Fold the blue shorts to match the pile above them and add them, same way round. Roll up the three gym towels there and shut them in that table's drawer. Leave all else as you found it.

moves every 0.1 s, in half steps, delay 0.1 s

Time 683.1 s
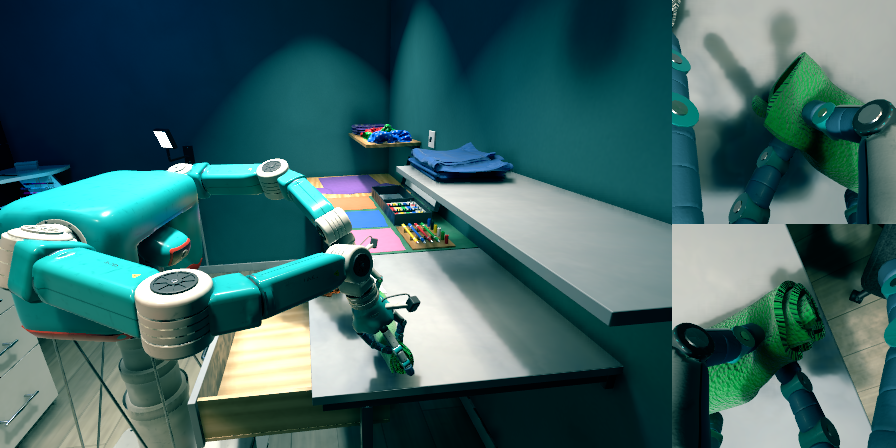C519 R520616393536593504415535461009t500475623i575500622m500497622r425500622e442563348 L513616445537593506592464485006t500524622i581500620m500505621r425500622e454550501

R445466518499502497500 L449466520501502498500
R437476526501502498500 L442478526
R428484531501502498500 L434486533500502500500
R427488532501502498500 L431488534
R427488532501502498500 L429488533500502500500
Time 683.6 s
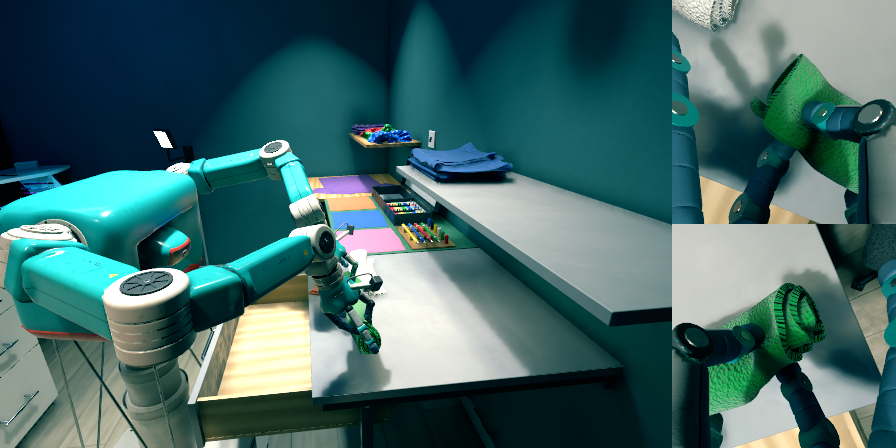C519 R504609400539592504415537463009t500475623i575500622m500497622r425500622e439559341 L498609452539592505591463483006t500524622i581500620m500505621r425500622e454538515

R427488532e496488494 L431488534501502498500
R428490535500502500500 L433490535501502498500
R433498539500504500500 L438498539
R440506543 L442508544500502500500
R442508544501502498500 L444510544e491488538
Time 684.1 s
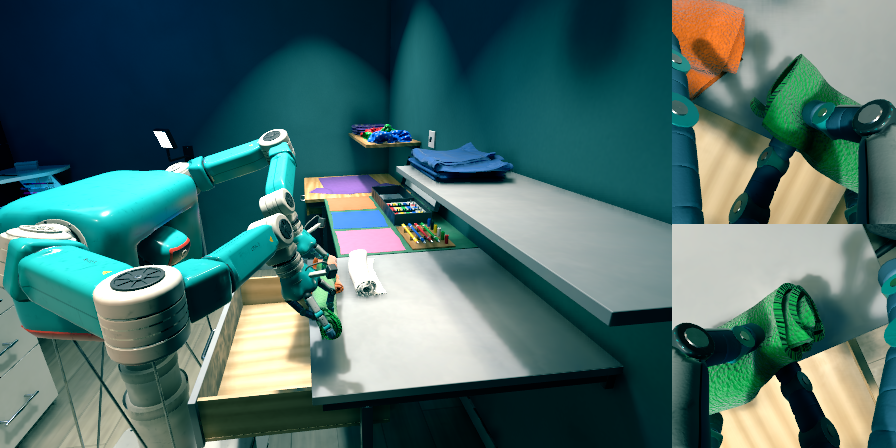C519 R485608410540592503415538465009t500475623i575500622m500497622r425500622e438557340 L480608462540591504590461481006t500524622i581500620m500505621r425500622e453532527

R441508545 L442508544500502500500
R439508545501502498500 L442508544
R444512544 L448512544503502499500
R457522540500502500500 L459522540
R468532536499502497500 L468532536501502498500
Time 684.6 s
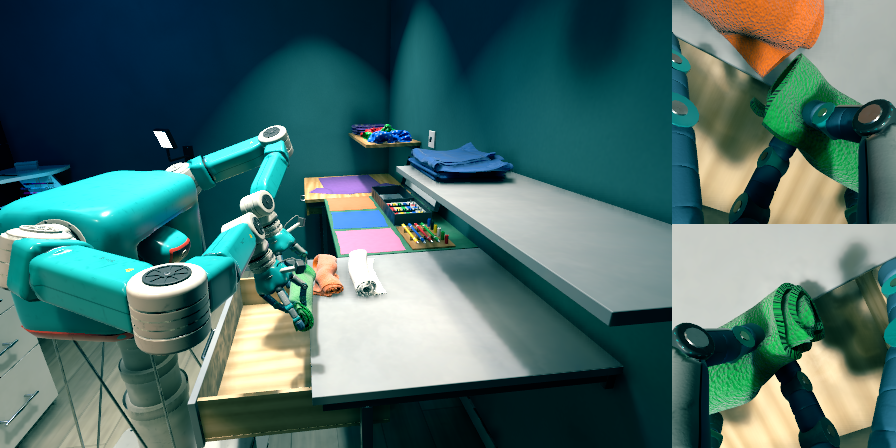C519 R469611422541591503415540466009t500475623i575500622m500497622r425500622e442560348 L466611474541591503589460480006t500524622i581500620m500505621r425500622e450530537

R472536536 L474536536
R472536536501502498500 L474534536e500522520
R470534535 L474534536501502498500e500520520
R473536529501502498500 L478536529e502528519
R485538517 L485540517501502498500e506534505
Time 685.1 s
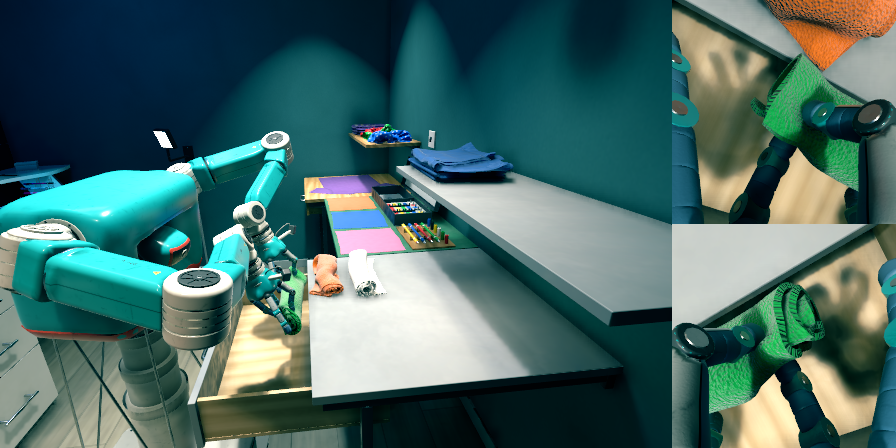C519 R461621432543590502415541467009t500475623i575500622m500497622r425500622e446568359 L458621484543590503589459478006t500524622i581500620m500505621r425500622e450536543

R494542504502502496500 L493542506499500497500e509538491
R496542498 L496542498500500496500
R497540501500500496500 L498542499
R497542501 L497544501501500498500
R496538498 L496536500502500496500
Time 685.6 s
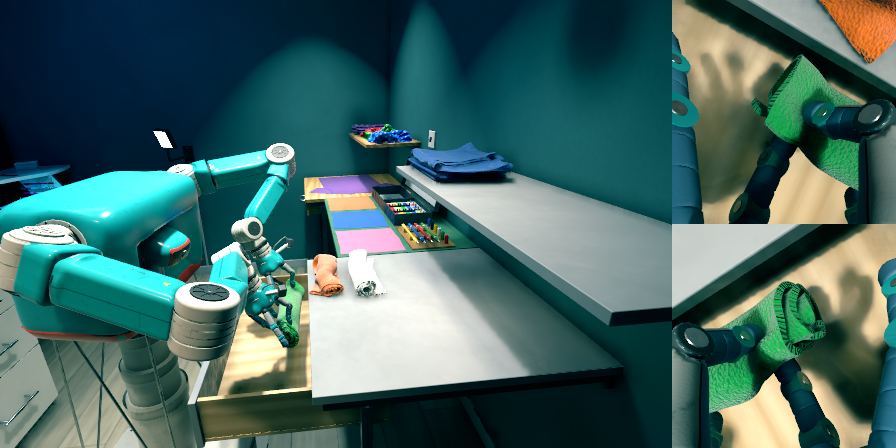C519 R460633434545589502416543468009t500475623i575500622m500497622r425500622e445576362 L457633486545589503587457478006t500524622i581500620m500505621r425500622e453546543

R496520498501500498500 L496518500
hold
L499498502
hold
hold
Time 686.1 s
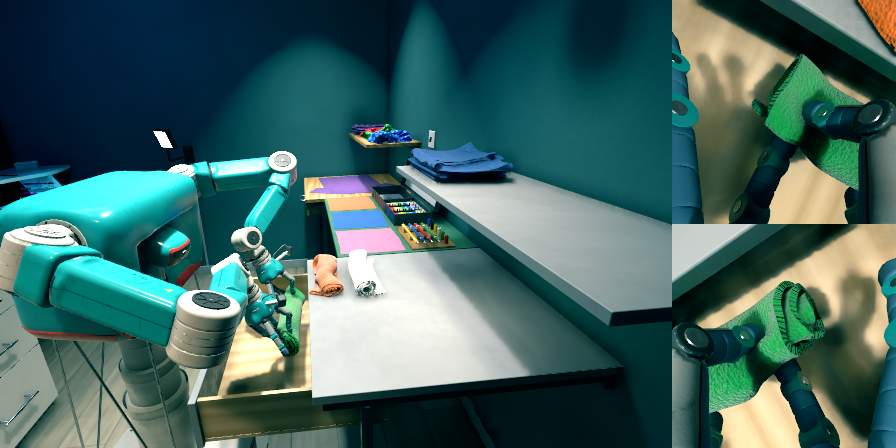C519 R459639434546589502416544467009t500475623i575500622m500497622r425500622e444579362 L456638486546589504587455478006t500524622i581500620m500505621r425500622e453552541

hold
hold
hold
hold
hold
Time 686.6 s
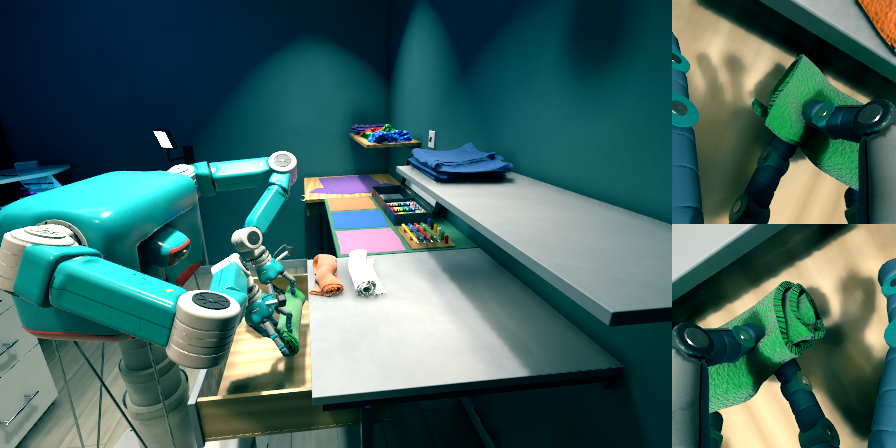C519 R459638434546589502416544467009t500475623i575500622m500497622r425500622e444579362 L456639486546589504587456478006t500524622i581500620m500505621r425500622e453552541

R502518501502502490500 L502518501500502491500e504516491
R504538502501500483500 L504538500499502484500
R504546500502500481500m500467464 L504544500500502480500
R506542501503500479500 L506544501500502480500
R513538501503500479500 L513538501500500480500m500530467
